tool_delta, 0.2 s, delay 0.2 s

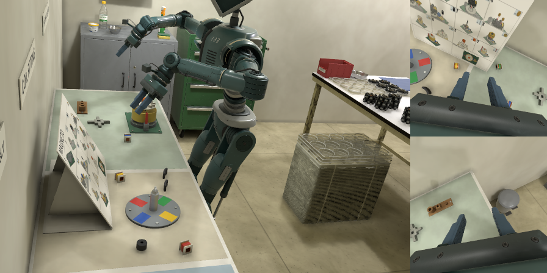R -362 567 2083, -61 79 -1, -2 0 100, 56. L -169 563 1366, -54 79 -28, -49 -2 87, 40. Base. Camera 1649, 6 42 90, 99 -14 0

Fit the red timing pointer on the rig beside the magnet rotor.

done
